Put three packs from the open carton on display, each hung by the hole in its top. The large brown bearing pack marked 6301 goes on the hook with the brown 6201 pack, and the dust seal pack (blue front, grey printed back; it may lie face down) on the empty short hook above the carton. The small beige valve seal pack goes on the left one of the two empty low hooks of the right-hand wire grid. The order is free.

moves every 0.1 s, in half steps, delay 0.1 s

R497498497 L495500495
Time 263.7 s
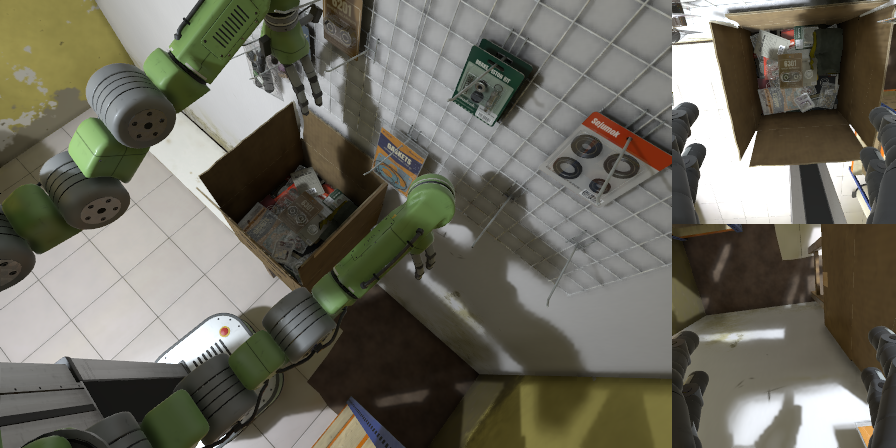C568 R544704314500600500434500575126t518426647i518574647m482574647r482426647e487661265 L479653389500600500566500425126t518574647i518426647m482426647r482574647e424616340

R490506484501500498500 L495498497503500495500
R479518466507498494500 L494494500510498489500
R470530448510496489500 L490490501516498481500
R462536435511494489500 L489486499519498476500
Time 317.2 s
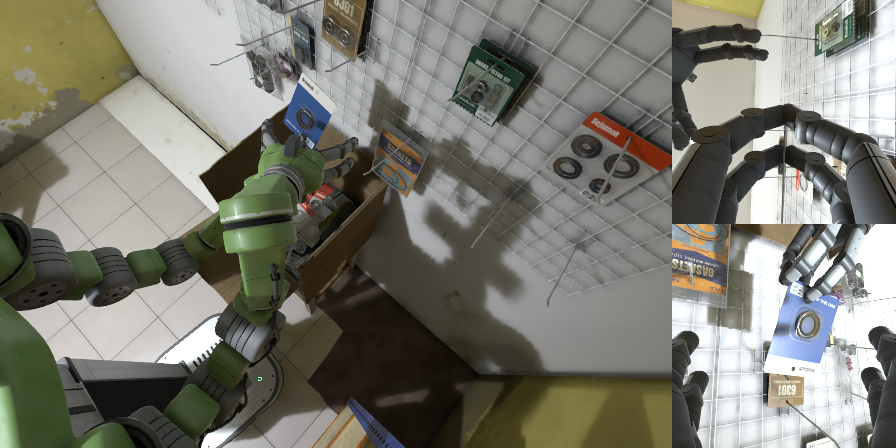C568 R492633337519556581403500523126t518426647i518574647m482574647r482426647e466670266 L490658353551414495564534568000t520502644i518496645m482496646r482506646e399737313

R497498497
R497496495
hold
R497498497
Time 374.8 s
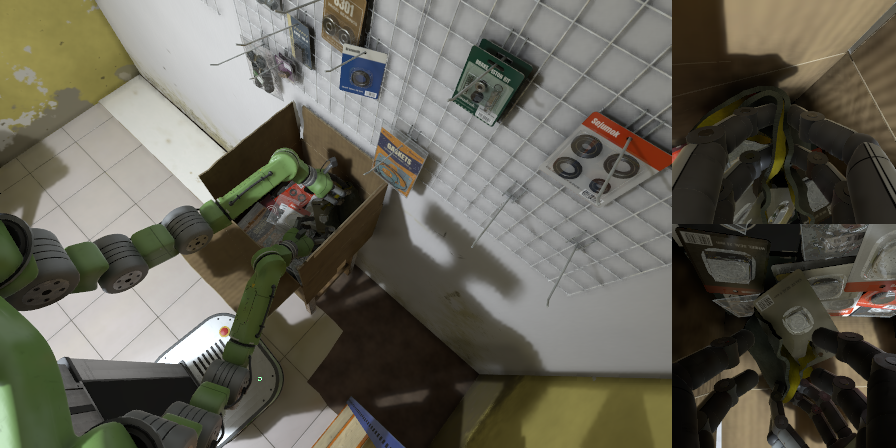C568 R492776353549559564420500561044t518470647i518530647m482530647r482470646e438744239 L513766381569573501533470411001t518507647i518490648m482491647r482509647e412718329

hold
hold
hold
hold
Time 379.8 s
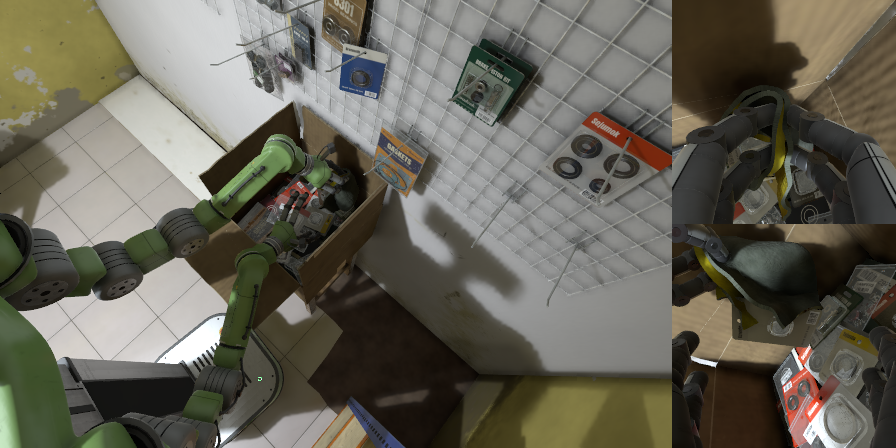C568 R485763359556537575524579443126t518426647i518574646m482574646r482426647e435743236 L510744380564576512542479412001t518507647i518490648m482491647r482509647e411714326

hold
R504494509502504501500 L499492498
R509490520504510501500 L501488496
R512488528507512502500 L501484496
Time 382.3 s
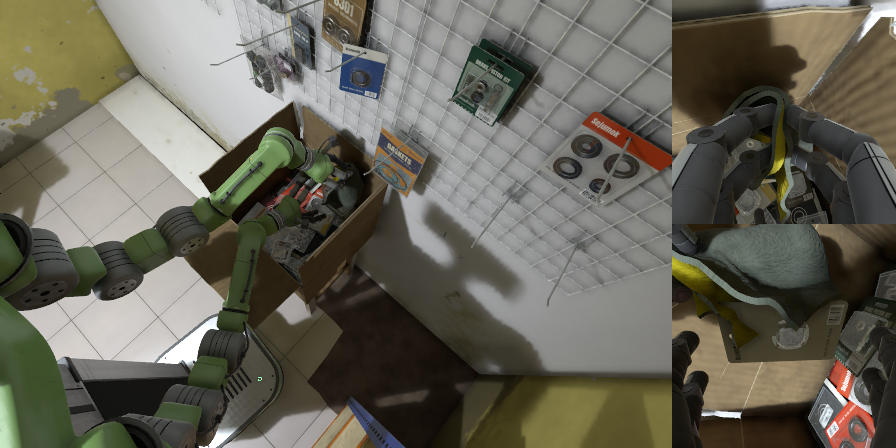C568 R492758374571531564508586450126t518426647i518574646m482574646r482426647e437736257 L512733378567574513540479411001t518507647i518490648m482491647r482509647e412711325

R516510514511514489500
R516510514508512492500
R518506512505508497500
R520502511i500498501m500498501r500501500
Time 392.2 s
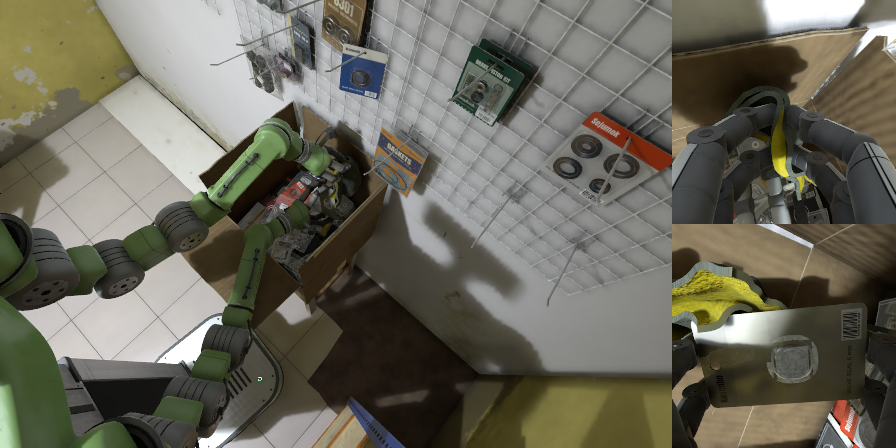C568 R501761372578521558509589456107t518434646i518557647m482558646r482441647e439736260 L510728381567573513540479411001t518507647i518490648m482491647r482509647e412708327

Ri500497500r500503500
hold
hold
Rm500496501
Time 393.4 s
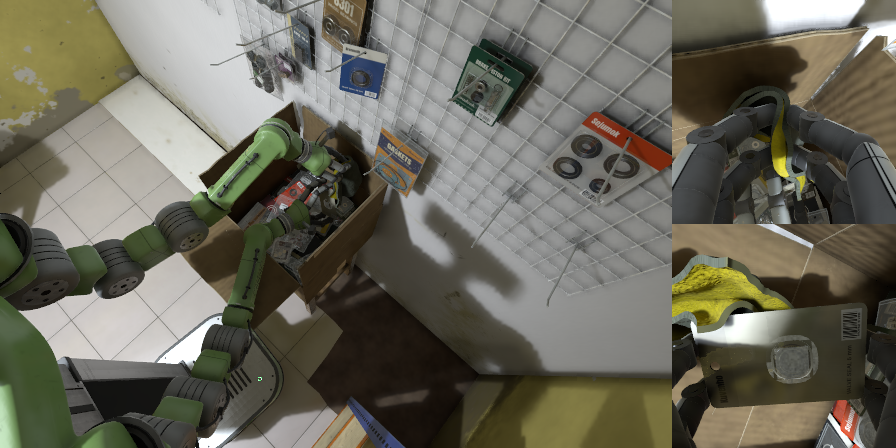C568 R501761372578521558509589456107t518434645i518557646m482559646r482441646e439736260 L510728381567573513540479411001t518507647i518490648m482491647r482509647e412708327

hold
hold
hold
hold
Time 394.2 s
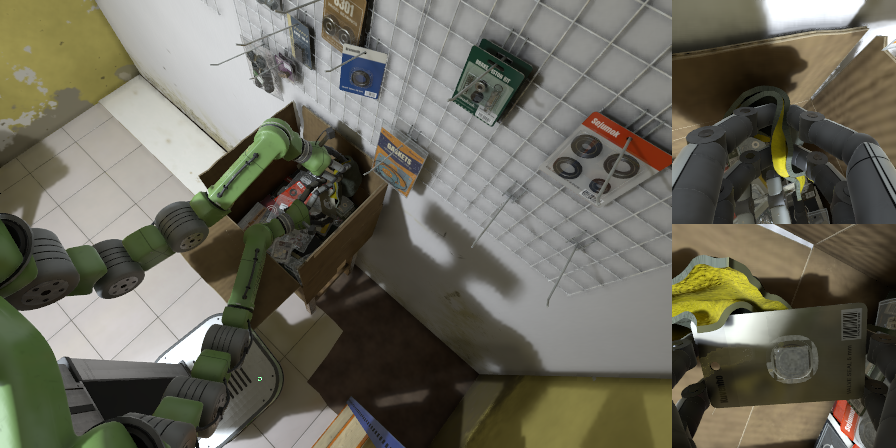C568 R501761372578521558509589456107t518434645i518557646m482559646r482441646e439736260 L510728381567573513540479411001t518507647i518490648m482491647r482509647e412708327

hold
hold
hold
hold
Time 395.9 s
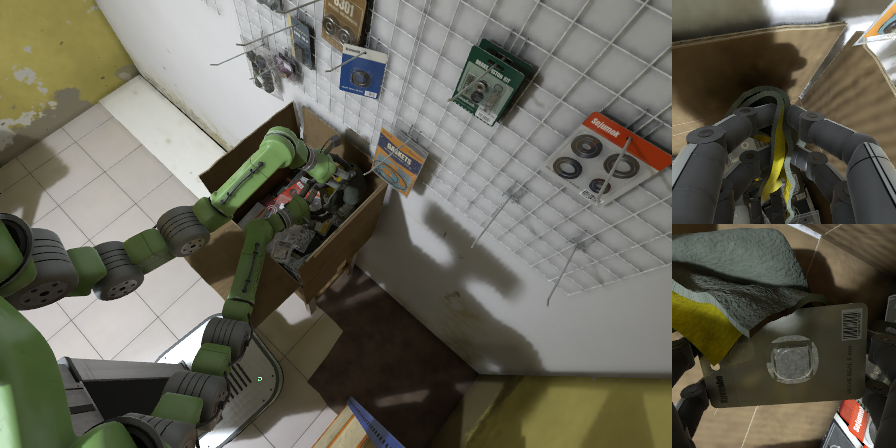C568 R501760376578521558509589456109t518433645i518558646m482560646r482440646e439733264 L514728375567574513540479411001t518507647i518490648m482491647r482509647e413709324

R498496507t500502501 L509500481
R496496507i500499501m500497501 L509500481
R496498507 L509498481
R497502505t500502500r500502500 L510492483
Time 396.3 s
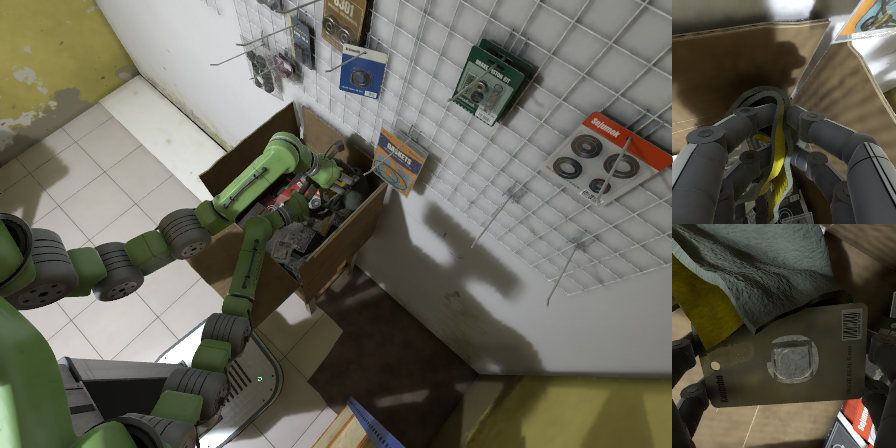C568 R500760378578521558509589456109t518433646i518558646m482560646r482440646e439732266 L516729372567574513540479411001t518507647i518490648m482491647r482509647e414709323

R497504503t500507501i500497501m500496501r500504501 L510490485
R497504503t500510502i500491501m500491502r500509502 L509488487
R497502503t500513502i500485501m500484502r500515502 L508488490
Ri500484501m500484502
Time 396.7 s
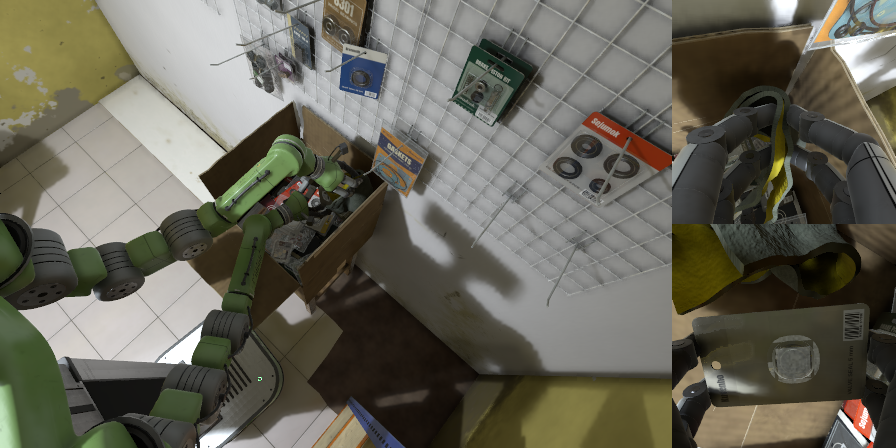C568 R500761380578521558509589456105t519436646i518558647m482560646r482443647e439730268 L518727369567574513540479411001t518507647i518490648m482491647r482509647e416708322

Rt500510502i500487501m500486502r500511501 L501496496
R499498496t500508502i500491501m500490502r500508501
Rt500507501i500493501m500492501r500505501
Rt500506501i500495501m500494501r500504500
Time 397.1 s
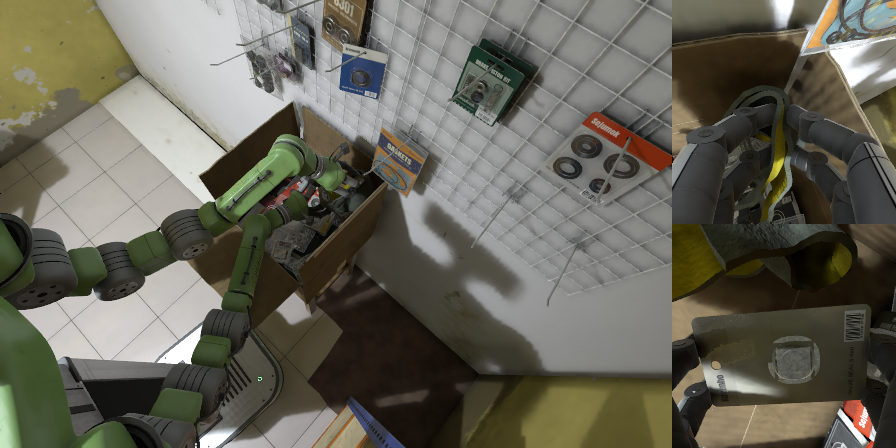C568 R500761380578521558509589456105t519436646i518556646m482559646r482443647e439730269 L519726369567574513540479411001t518507647i518490648m482491647r482509647e416707322

Rt500505501i500496501m500495501r500503500
Ri500496501m500495501
Ri500497501m500496501r500502501
Rt500504501
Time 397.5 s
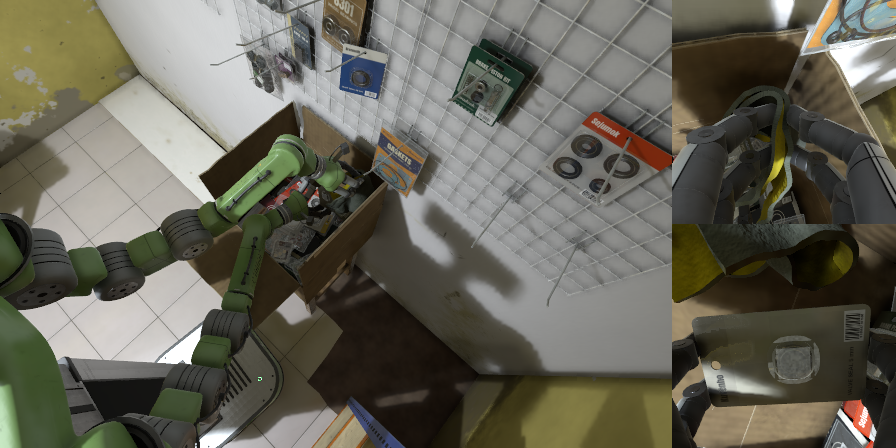C568 R500761380578521558509589456106t519435646i518558646m482559646r482442646e439730269 L519726369567574513540479411001t518507647i518490648m482491647r482509647e416707322

Rm500497501
Ri500497500r500502500
Rt500505501i500495500m500495501r500504500
Rt500506502i500492501m500491502r500506501
Ri500493501m500492501
Rt500506501i500494501m500493501r500504501
Ri500495501m500494501
Rr500505501
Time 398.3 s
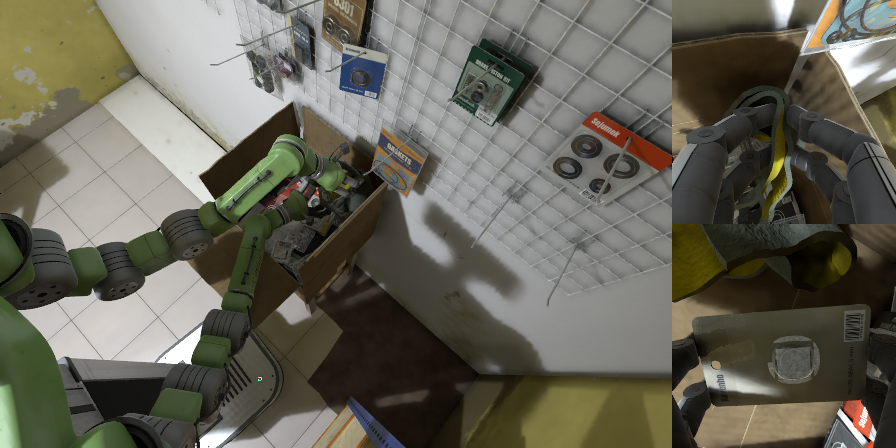C568 R500761380578521558509589456106t519436646i518557646m482559646r482442647e439730269 L519726369567574513540479411001t518507647i518490648m482491647r482509647e416707322

Rt500505501r500504500
Ri500496501m500495501r500503500
Rt500504501m500496501
R498498494t500505501i500494501m500493502r500504501
R489496482t500509502i500487501m500487502r500510501
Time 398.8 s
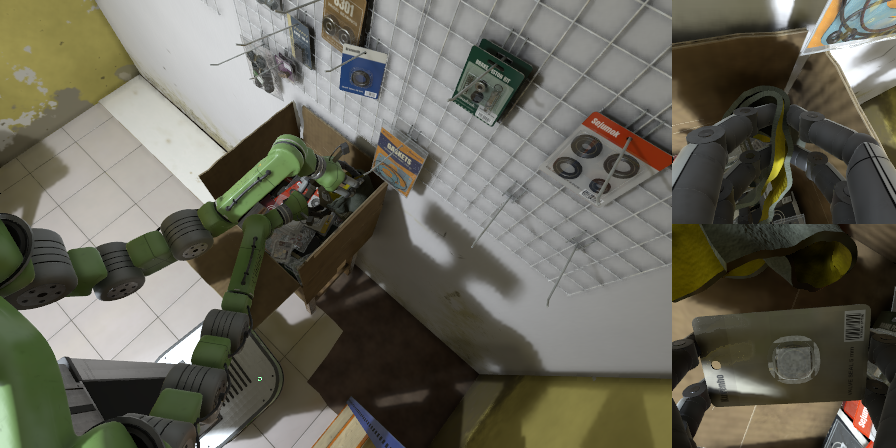C568 R500761380578521558509589456106t519436646i518558646m482560646r482442646e439730269 L519726369567574513540479411001t518507647i518490648m482491647r482509647e416707322

R479492468t500514502i500480501m500480502r500517501
R471486452t500517502i500478501m500477501r500520501
R464482441t500516502i500482501m500481501r500518501
R460482434t500513502i500486501m500485502r500514502
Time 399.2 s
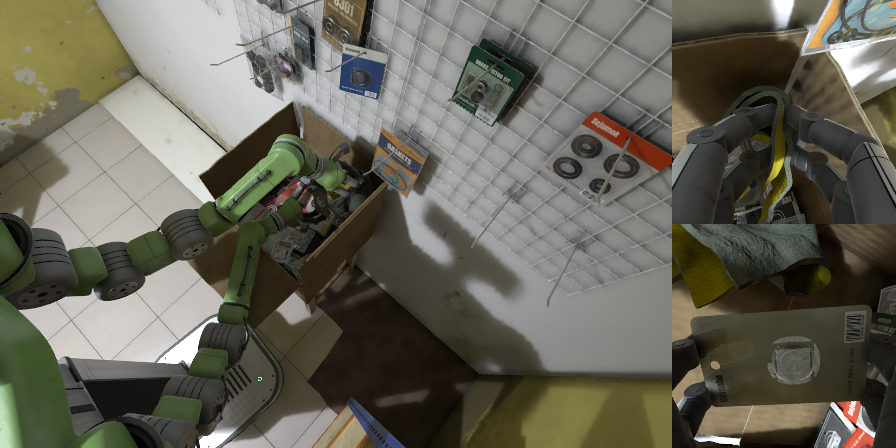C568 R495760372578521559509589456102t519437646i518555646m482557646r482444646e437735261 L519726369567574513540479411001t518507647i518490648m482491647r482509647e416707322

R457482433t500510502i500489501m500489502r500510502
R457482433500502500500t500508501i500493501m500492502r500506501
R457482433503504503500t500507501i500495501m500494502r500505501
R457480433504504507500t500506501i500496501m500495501r500504500
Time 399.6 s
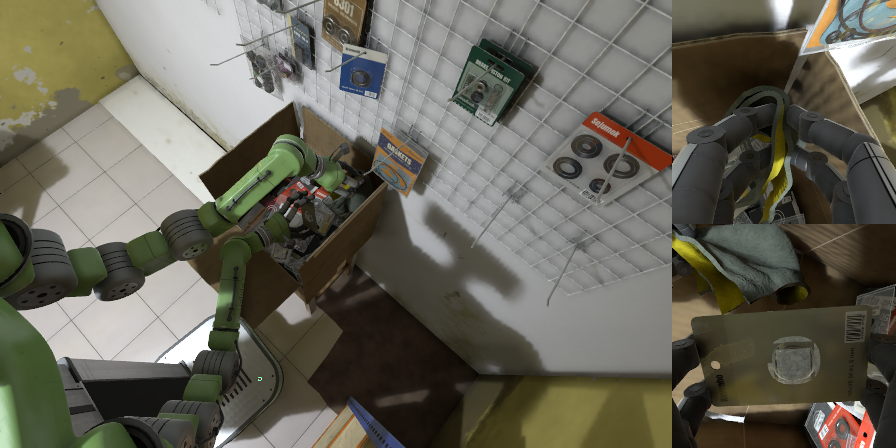C568 R486756358578522558508589456104t519436646i518556646m482558646r482443646e433742246 L519726369567574513540479411001t518507647i518490648m482491647r482509647e416707322

R457480433507506511500t500505501i500496501m500495501r500503501 L499500498
R457478433510508516500t500506502i500494501m500493502r500505501 L501510498498502501500
R457478433512510522500t500507502i500491501m500491502r500506501 L503524497
R458480435513510526500t500510502i500488501m500486502r500511501 L507538496496504499500
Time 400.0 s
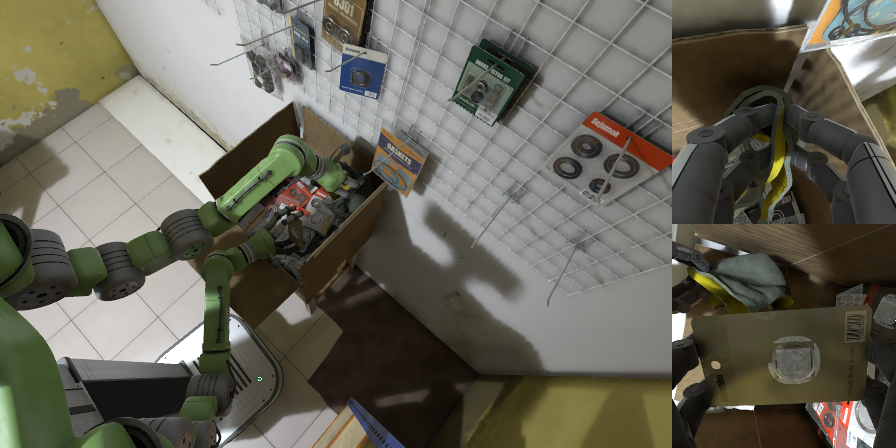C568 R477752344578527557497592461106t519436646i518557646m482560646r482442646e430744233 L519728369566574511540478411001t518507647i518490648m482491647r482509647e416707322

R459480438514512529500t500513502i500483501m500481502r500515501 L509546496493506498500
R462480442514514529500t500514502i500482501m500480501r500517501 L510552497491506498500
R465482447513512527500i500484502m500483502r500515502 L508552498493504498500
R472486458512510524500t500512502i500487502m500486502r500513502e500496485 L505554497494504500500e502518508
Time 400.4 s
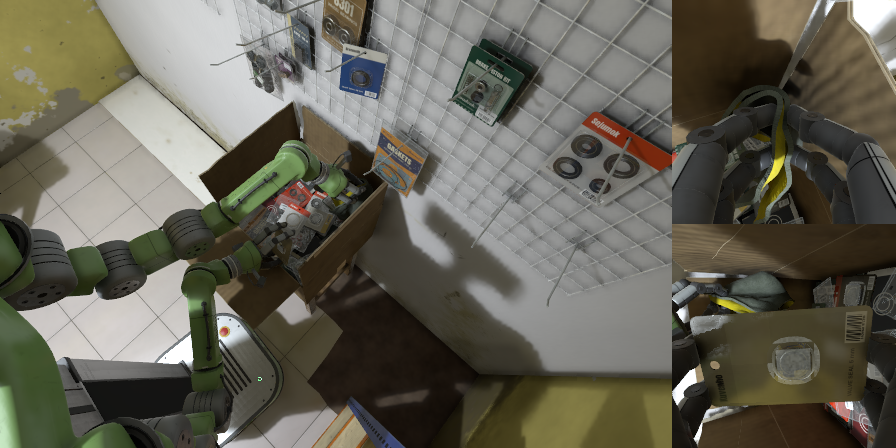C568 R468748331576537554475592471102t519436646i518555646m482557646r482444646e430745224 L522739368567574505536473411001t518507647i518490648m482491647r482509647e417709323

R479488468508508516500t500510502i500490502m500489502r500510502e500500485 L503552495494506500500
R489494482504504509500t500509502i500491501m500491502r500508501e500504494 L503552495493504498500e502508506
R496498493i500491501r500508501e500502500 L503552495493504498500e502508508
Re501498502 L501542498496504499500e504508507
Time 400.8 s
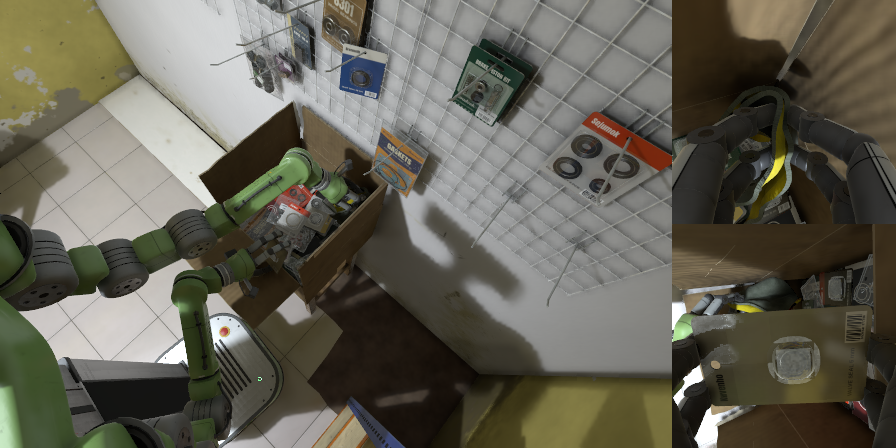C568 R465747325574542553464591477104t519436646i518556647m482558646r482443647e430745220 L523750367568574499533468411001t518507647i518490648m482491647r482509647e417712324

Ri500489501m500488502r500510501e501496502 L499530498496502501500e504506507
Rt500511502i500488501m500487502r500511501 L499516496
Ri500487501m500486502r500512501
Rt500512502i500487501m500485502 L499496496499502498500
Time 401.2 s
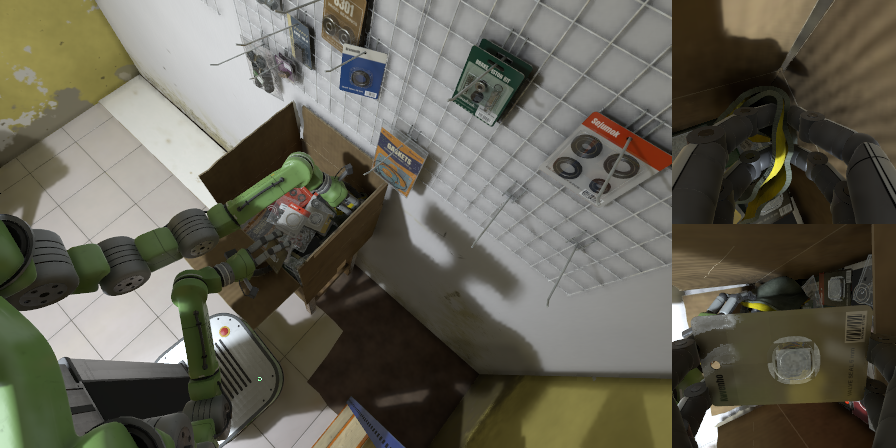C568 R465747325574542553464591477104t519436646i518556647m482558646r482443646e430744220 L523756367567574496532466412001t518507647i518490648m482491647r482509647e417714325

hold
L498498501500500500500
Rt500511501i500488501m500487501r500511501
hold
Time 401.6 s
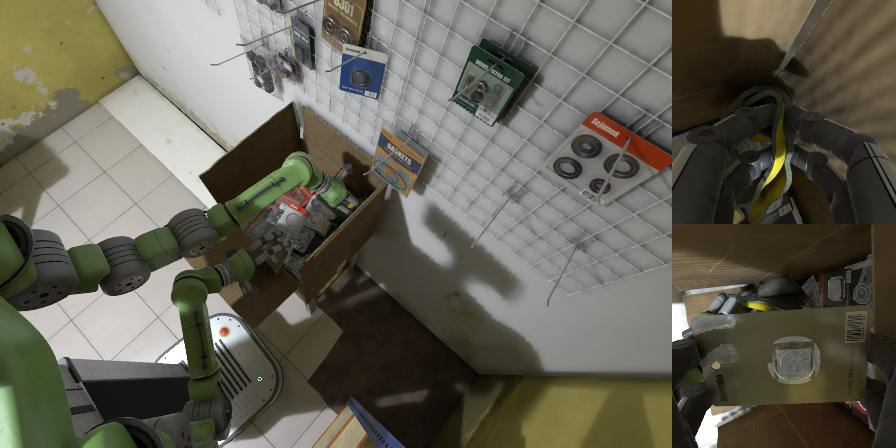C568 R465747325574542553464591477103t519436646i518556646m482558646r482444646e430744220 L523756367568573496532466412001t518507647i518490648m482491647r482509647e417714325

Rt500510501i500489501r500510501
Rt500508502i500491501m500490502r500508501
Rt500506502i500493501m500493502r500505501
Rt500505502i500495501m500494502r500503501
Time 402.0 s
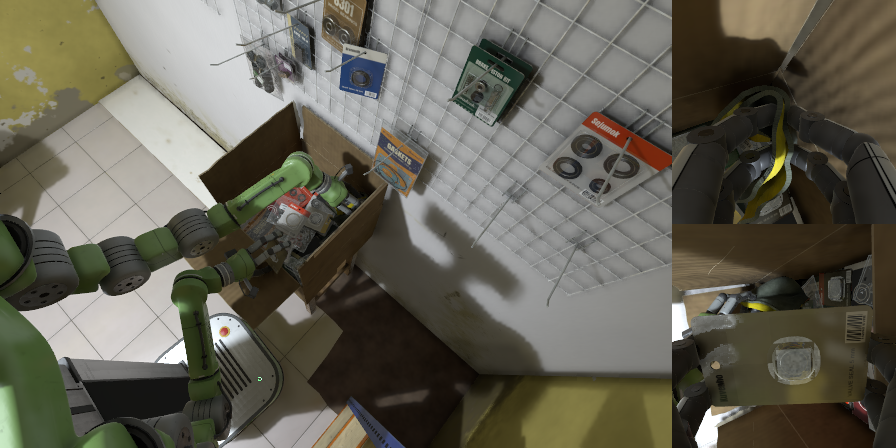C568 R465747325574542553464591477104t519436646i518556646m482558646r482443646e430744220 L523756367568574496532466412001t518507647i518490648m482491647r482509647e417714325

Ri500496501m500494502r500503501
Rt500508501i500493501m500491502r500506501
Rt500511501i500487501m500485501r500512501
Rt500515502i500481501m500479501r500518501
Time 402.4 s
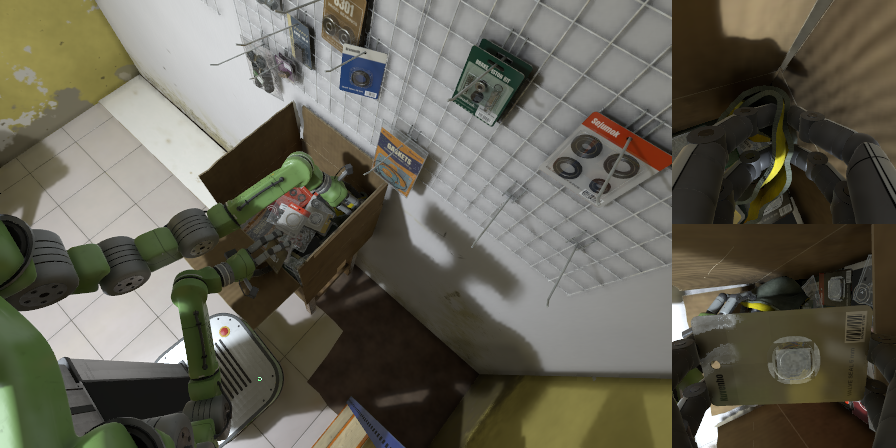C568 R465747325574542553464591477105t519436646i518557646m482559646r482442647e430744220 L523756367568574496532466412001t518507647i518490648m482491647r482509647e417714325

Ri500481501r500518501
Rt500513502i500485501m500484502r500515501
Rt500510502i500490501m500489502r500510501
Rt500508501i500493501m500492502r500507501
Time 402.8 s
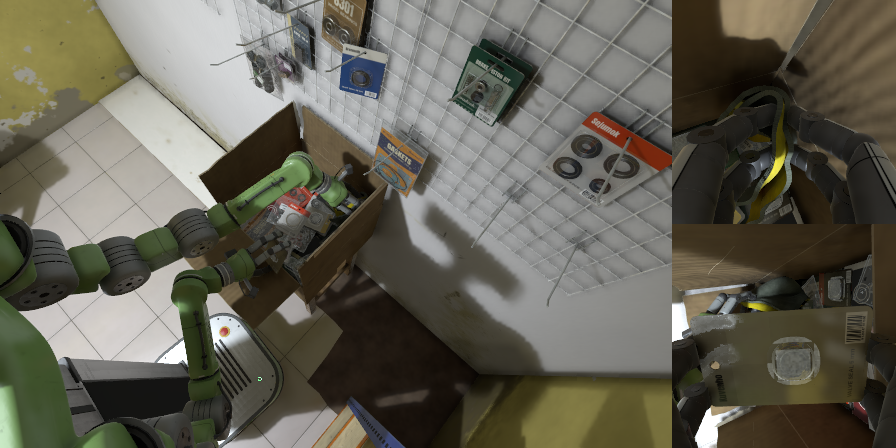C568 R465747325574542553464591477102t519436646i518555646m482557646r482444646e430744220 L523756367568574496532466412001t518507647i518490648m482491647r482509647e417714325

Rt500506501i500495501m500494501r500504501
Rt499505501i500496501m500495501r500503501
Ri500497501m500496501r500502501
Rt500504501
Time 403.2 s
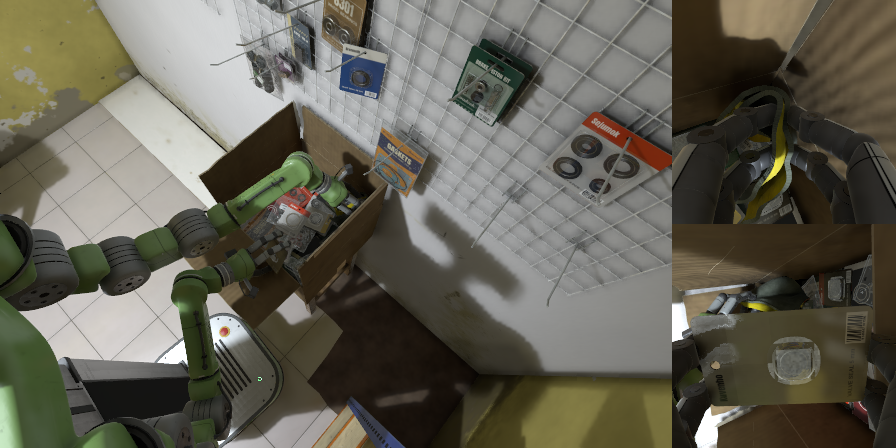C568 R465747325574542553464591477105t518436646i518557646m482559646r482442646e430744220 L523756367568574496532466412001t518507647i518490648m482491647r482509647e417714325

R499490498t500506502i500494501m500493502r500505501 L498504499
R501476496t500509502i500489501m500489502r500510501 L496520499
R504458491500498500500t500512502i500485501m500484502r500514501 L496534501
R505438488499496502500t500514502i500482501m500481502r500517501 L495540503499500502500
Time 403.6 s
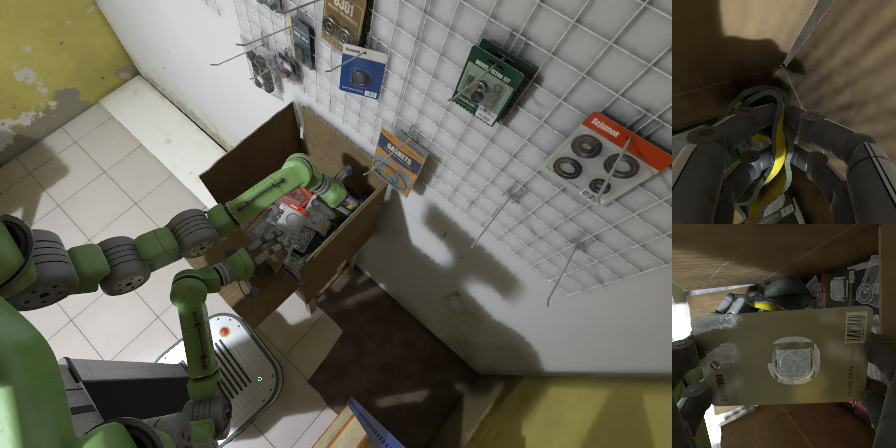C568 R465744325574542553464591477104t518436646i518556646m482559646r482443646e430744220 L523759367568574496532466412001t518507647i518490648m482491647r482509647e417714325

R507426488499496502500t500513502i500484501m500483502r500515501 L493542506
R509418487498496501500t500511502i500486502m500485502r500513502 L491542506
R510414485498496501500t500510502i500489502m500488502r500510502 L487542507
R514414484t500508501i500491501m500490501r500508501 L486540510498500501500
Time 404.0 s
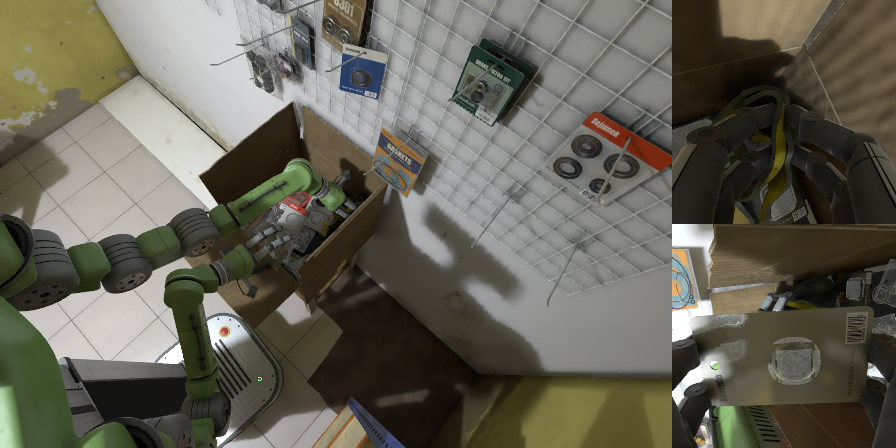C568 R467728322571544555464590475103t518436646i518555646m482558646r482444646e430741223 L522769369567574495532466412001t518507647i518490648m482491647r482509647e417715327

R518416483502498499500i500492501m500491501r500507501e500486533 L484540510e502498508
R524416481 L483538513501500502500e499500511
R528418480501500498500t500507502i500493501m500492502r500506501 L481538513e496504509
R532422479t500506502i500494501m500493502r500505501 L481534513e497504511
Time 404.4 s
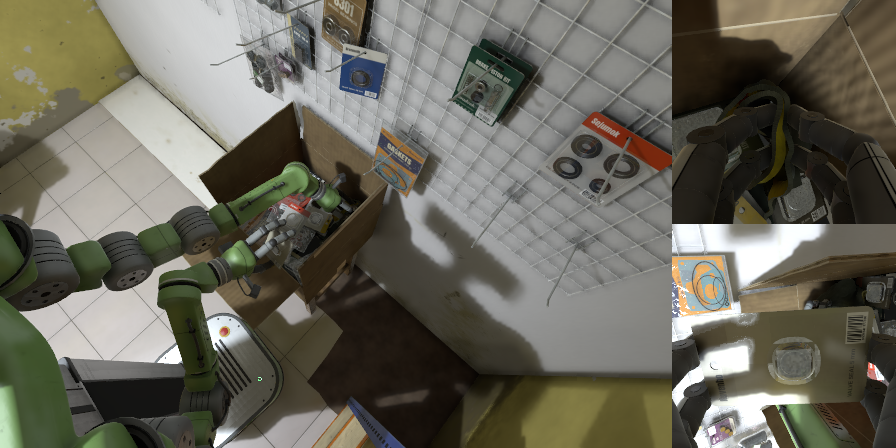C568 R472710319570544556464590475104t518436646i518556646m482558646r482443646e430738229 L518778372566575495532465412001t518507647i518490648m482491647r482509647e417716328

R538426478503502497500m500494502 L479534514e497502511
R545430474503502497500t500508501i500492501m500490502r500507501 L477534514e495502514
R552438470503502495500t500511501i500487501m500485501r500512501 L477532514e495502514
R559446466503502495500t500513501i500483501m500481501r500515501 L480524511e497500511
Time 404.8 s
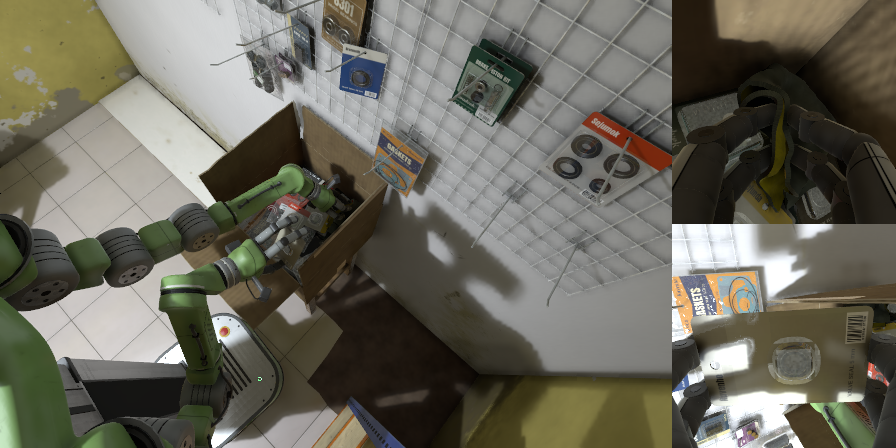C568 R481694314571542556466591476104t518436646i518556646m482559646r482443646e432732235 L514786375566575495532465412001t518507647i518490648m482491647r482509647e416717330

R565454464503504497500t500512502i500485501m500484502 L487514507t500469480i500544468m500542469r500458469e500500508
R567458464503504497500t500510502i500489501m500488502r500511501 L496506499t500485490i500526484m500524485r500475485e501500504
R569460463503504497500t500507502i500492501m500492502r500507501 L498498494t500506498i500500497m500498497r500501497e502502499
R569460463503504495500t500506501i500495501m500493501r500505501 L500496492t500515499i500487499m500486499r500513499e501502498
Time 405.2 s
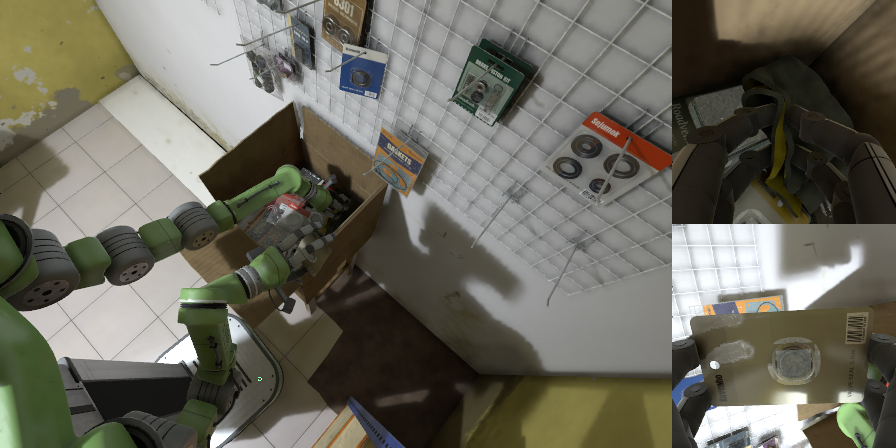C568 R495685307573539556467592479103t518436646i518555646m482557646r482444646e437729238 L512789377566575495533465412002t518508647i518490647m482491647r482510647e415718332

R569460463503504495500t500505501i500496501m500495501r500503501 L500496492t500516500i500485500m500485500r500515500e501502498
R568460468503504497500t500505501i500497501m500496501r500503501 L502496491i500486501m500486501r500514501
R570460473503504497500t500504501i500497501m500496501r500503501 L502494491t500503500i500495500m500495500r500506500
R572460477503504497500t500505501i500495501m500494501r500504501 L502494491m500500501r500501500
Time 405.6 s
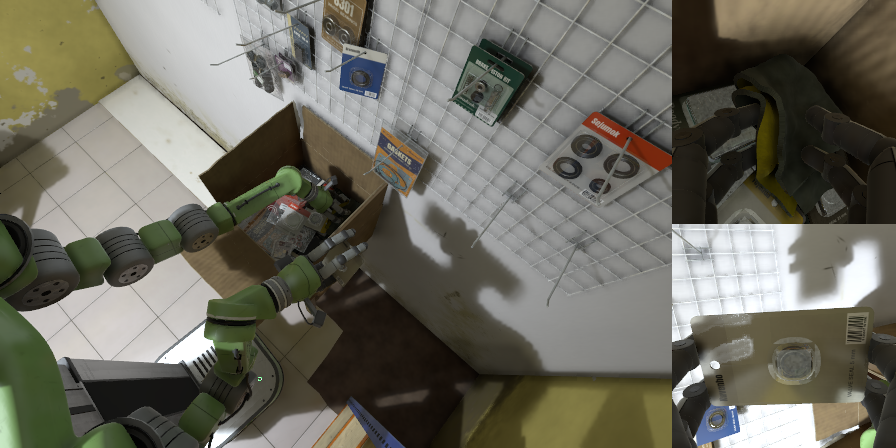C568 R510676300576536555469593481105t518436646i518557646m482559646r482442646e445725240 L513788375566575495533466412032t518524646i518476647m482475647r482524647e415719331

R574458483503504495500t500507502i500490501m500490502r500508501 L495494497i500501500m500502500r500498500
R573458487t500510502i500486501m500486502r500513501 L485494506
R572458491501502498500t500511502i500486501m500485502r500514501 L475490515501498502500r500499500
R572458498503504497500m500486502 L466478519501496504500
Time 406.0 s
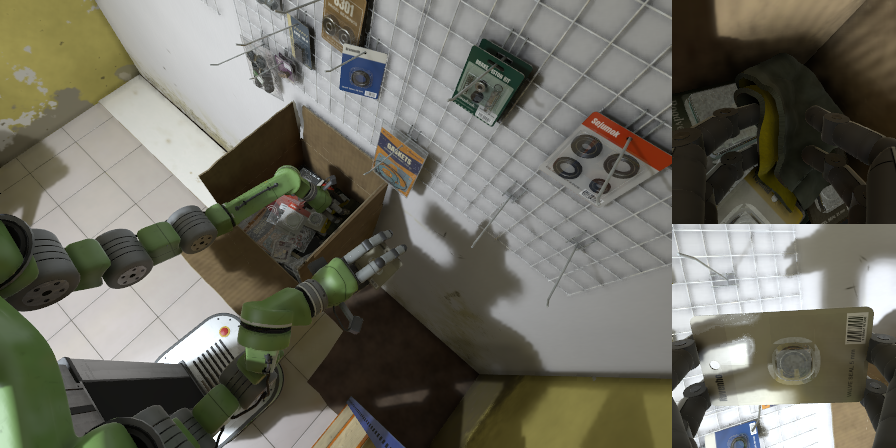C568 R527668297577534554470594483103t518436646i518555646m482558646r482443646e457719243 L511787376566575495533466412031t518523646i518476647m482477647r482523647e413720330

R570462506t500510502i500489502m500488502r500511502 L461462518504494507500
R561470519t500508501i500491501m500490501r500509501 L466450511507494513500
R548480525t500507501i500492501m500491501r500507501 L470442504508492514500
R535488522i500493501m500492501r500506501 L471440501508490516500
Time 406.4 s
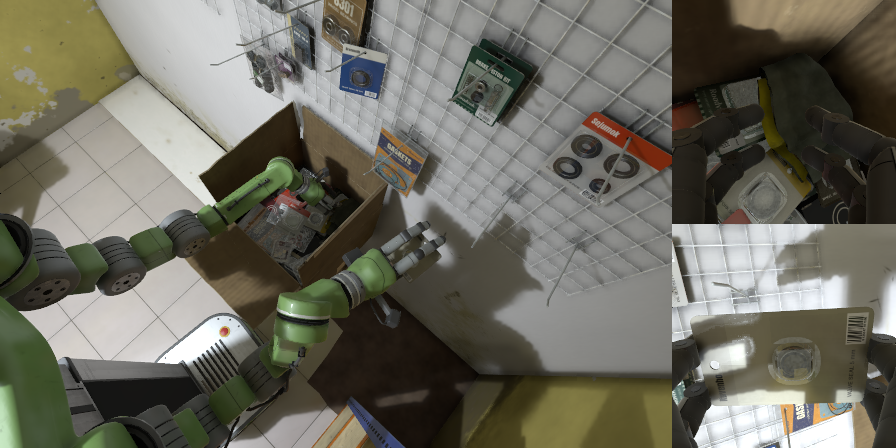C568 R541661300578533553471594485103t518436646i518556646m482558646r482443646e468711247 L504779379561580501539471412031t518523646i518477647m482477647r482523647e409722328

R521492515t500506501i500494501m500493501r500505501 L466444497507486517500
R506494507t500505501i500495501m500495501r500504501 L457452493507482519500
Ri500496501r500504501 L449462489507478519500
R496498499 L447464487508476521500
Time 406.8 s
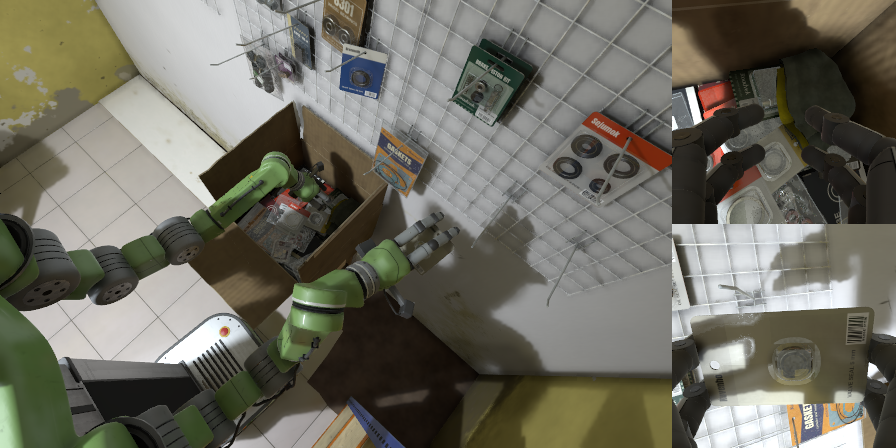C568 R546660303578533553471594485104t518436646i518556646m482558646r482442646e471709249 L495769379549586512552482416031t518523646i518477647m482477647r482523647e406721323

Ri500494501m500493502r500505501 L445466486506476521500
Rt500507502i500491501m500491502r500507501 L447468487506476521500e494498479
Ri500490501m500489502r500509501 L451472488505478519500e498500484
Rt500509502i500488501m500487502r500511501 L458476490505480517500
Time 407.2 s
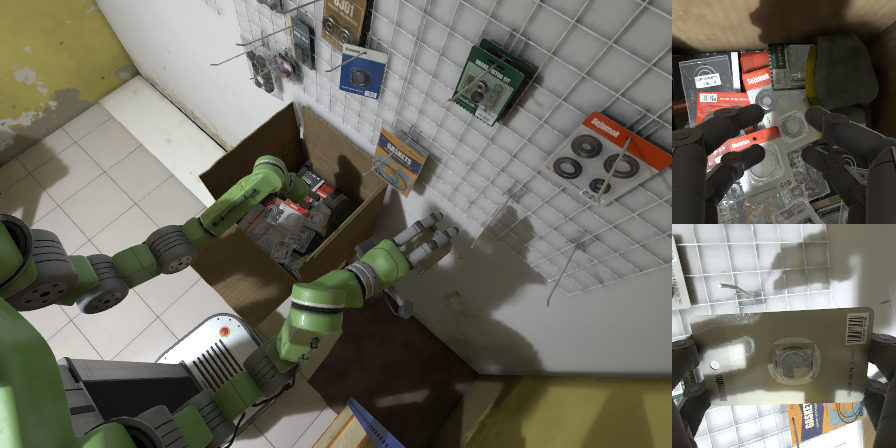C568 R546660303579533553471594485104t518436646i518556646m482558646r482442646e471709249 L482761377532591525569495428031t518523646i518477647m482477647r482523647e402722316

Rt500511501i500487501m500486501r500512501 L469482492503486512500
L484492494502494506500
Rt500509502i500489502m500488502 L495498497
Rt500507502i500492502m500492502r500508502
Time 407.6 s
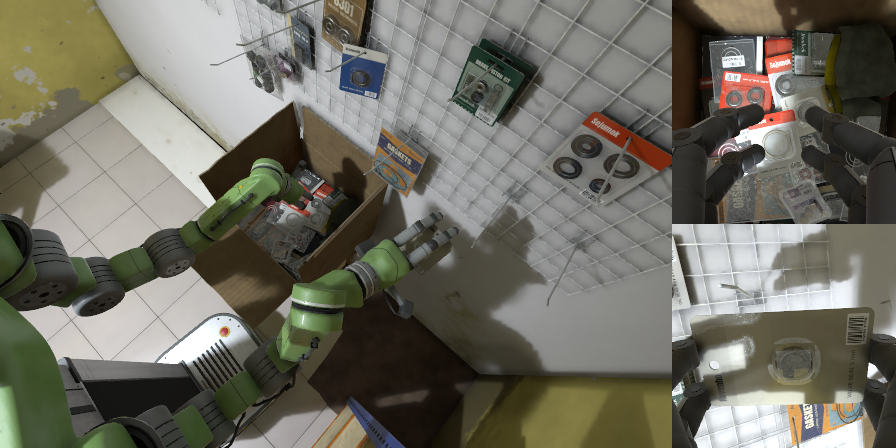C568 R545660302579532553471595485102t518437646i518555646m482557646r482443646e471709249 L478759376526593528573500432031t518523646i518477647m482477647r482523647e401721315

Rt500506501i500494501m500494501r500505501
Rt500505501i500495501m500494501r500504501
Rt500507502i500492501m500492502r500507501
hold
Rm500491502
Rt500510501i500487501m500486501r500511501
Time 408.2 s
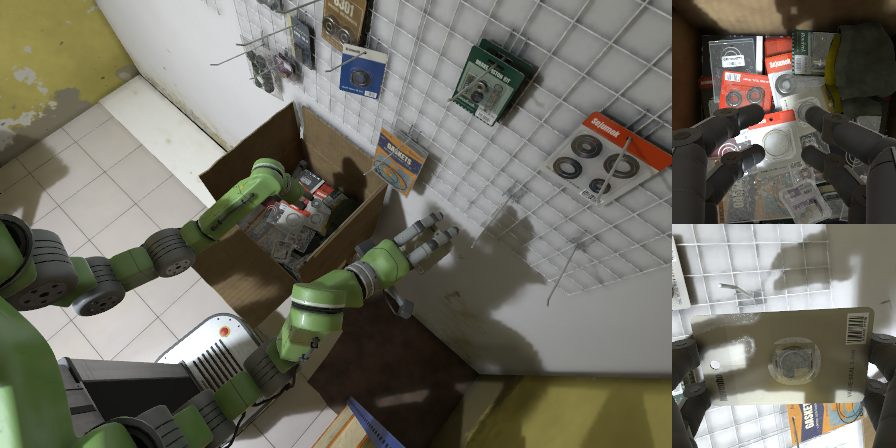C568 R546660303579532553471595485103t518437646i518556646m482557646r482443646e471709249 L479759376525593528573500432031t518523646i518477647m482477647r482523647e402721315

Rt500513501i500483501m500482501r500515501
hold
R497498497t500510502i500488502m500488502r500511502
R500506485t500507502i500492502m500492502r500507502
R507514471t500506501i500494501m499494502r500505501
R512520458t500505501i500495501m499495501r500505501
R516522450t500507501i500493501m499492501r500507501
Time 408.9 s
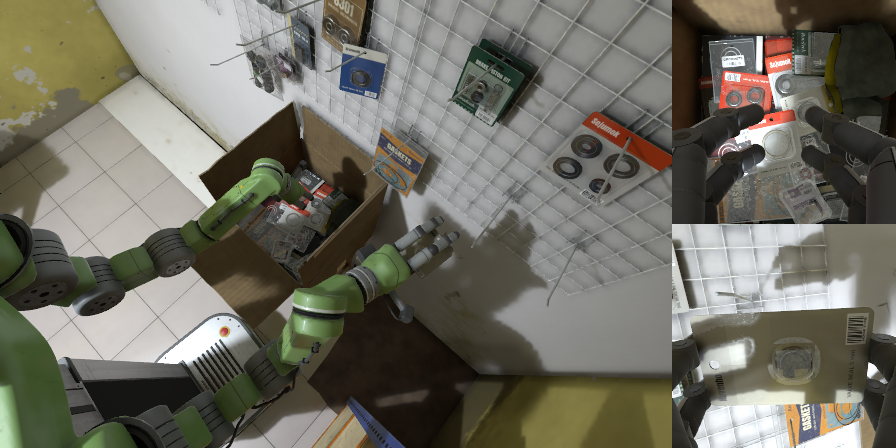C568 R546661300578533553471595485104t518436646i518556647m482558646r482442647e471711247 L478759376526593528573500432031t518523646i518477647m482477647r482523647e402721315

R520524451i500491501m499491502r499508501
R522522457t500508502i500490501m499490502r499509501
R522516467m499489502r499510501
R521508478t500509502i499489501m499488502
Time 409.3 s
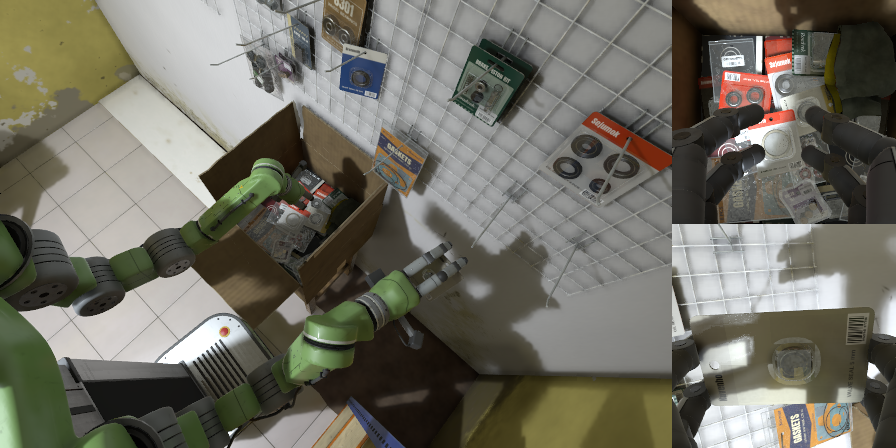C568 R551666290578532553471595485104t518436646i518556646m482558646r482443646e472715240 L479759376526593528573500432031t518523646i518477647m482477647r482523647e402721315

R511502489i499488501m499487501r499511501
hold
Ri499489501r499510501
Rt501508501i499491501m499491501r499508501
